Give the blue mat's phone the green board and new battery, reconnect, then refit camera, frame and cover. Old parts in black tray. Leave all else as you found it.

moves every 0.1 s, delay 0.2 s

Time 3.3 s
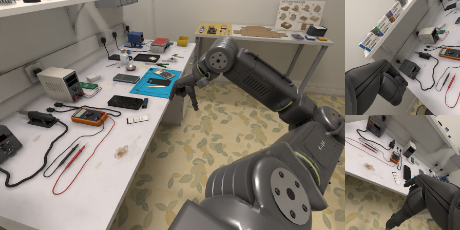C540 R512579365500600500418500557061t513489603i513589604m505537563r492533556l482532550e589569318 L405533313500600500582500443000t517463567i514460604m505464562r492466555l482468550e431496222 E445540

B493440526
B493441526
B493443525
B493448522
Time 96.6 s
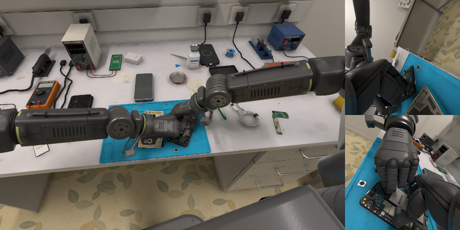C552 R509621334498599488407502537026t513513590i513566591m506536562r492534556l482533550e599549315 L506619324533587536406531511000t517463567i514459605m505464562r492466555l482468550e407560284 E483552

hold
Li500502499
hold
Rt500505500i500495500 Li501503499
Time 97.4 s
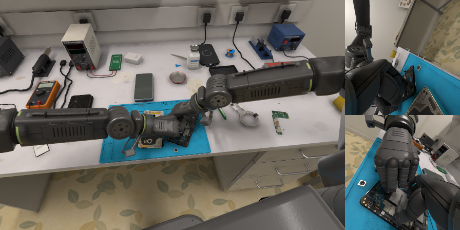C552 R509621334498599488407502537021t513515591i513563592m506536562r492534556l482533550e599549315 L506618324533587537406531511000t517463567i514458605m505464562r492466555l482468550e407560284 E483552

Ri501492498 Li501503499
Rt500508498m500500498r500500498l500500498 Li501504499
Rt500509498i501491498m500500498r500501498
Rt501511497i502490497
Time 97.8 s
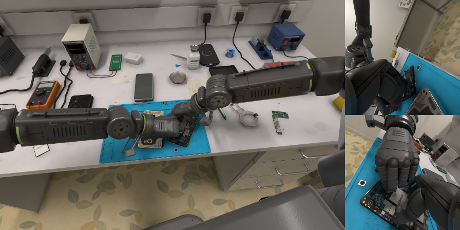C552 R509621334498599488407502537022t514516590i514563591m506536560r492534553l482533548e599549315 L506619324533587537406531511000t517463567i514459605m505464562r492466555l482468550e407560284 E483552

Ri502489497m500501498l500501499
Li501504499
R500503500t500513497i501488496r500500499l500501499
hold
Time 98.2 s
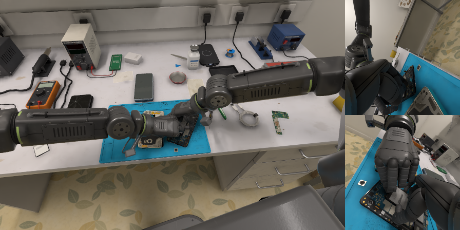C552 R509621334498599488407502537022t514516590i514563591m506537557r492535551l482533546e599549315 L506619324533587537406531511000t517463567i514459605m505464562r492466555l482468550e407560284 E483552

Rt501514496i502486495m500500499r500500499l500500499 Li501503499
hold
Rt501516496i502485495r500500499
Li501504498
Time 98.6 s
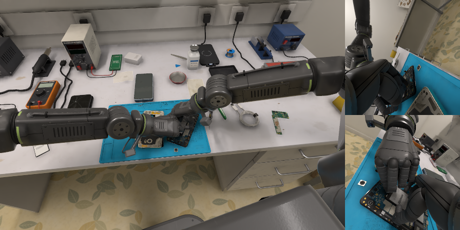C552 R509621334498599488407502537022t514516590i514563591m506537556r492535550l482534546e599549315 L506619324533587537405531511000t517463567i514459605m505464562r492466555l482468550e407560284 E483552

Rt501517495i503484494m500500499l501501499
Li501505498
R501502500t501518494i503483493m500500499r499501499 Li501502499
R501501500
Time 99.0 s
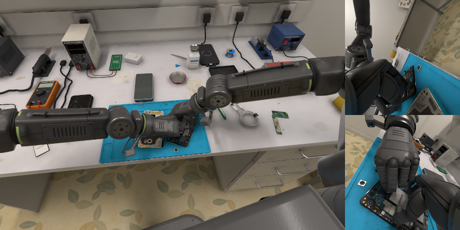C552 R509621334498599488407502537022t514515590i514563591m506537556r492535550l482534545e599549315 L506618324533587537406531511000t517463567i514459605m505464562r492466555l482468550e407560284 E483552

R501500500t501520494i503482493m500500499r500501499l500500499
R500499500t501520493i503481492r500500499 Li501506498
R500498500 Li501507498
R500497500t501521492i503480491m500500499r500500499
R500496500 Li501505498
R500495500t502522491i504479490m500501499r500501499l500500499 Li501506498
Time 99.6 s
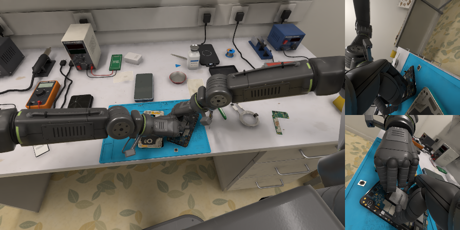C552 R509621334498599488407503537022t514516591i514563592m506537554r492535548l482535544e599549314 L506618324533587536406531511000t517463567i514459605m505464562r492466555l482468550e407560284 E483552

R500494500
R500493499
R500494499t501523489i500478488
R500496499
